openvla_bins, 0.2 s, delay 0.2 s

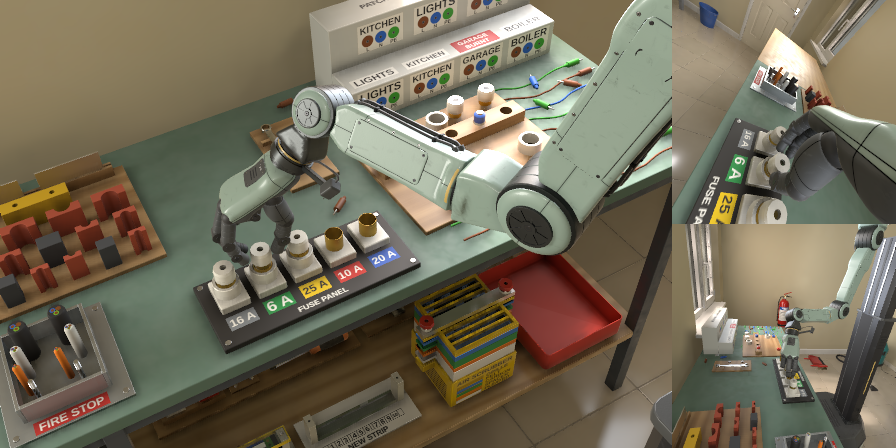R -120 38 1210, 6 69 72, -98 17 -8, 34, tips 20 30 148, 30 83 150, 8 83 149, -13 49 80. Base. Camera 975, -6 -70 -71

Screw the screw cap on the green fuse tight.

128 128 128 124 85 84 76 128 128 128 128 128 128 128 128 128 128 128 128 128 128 128
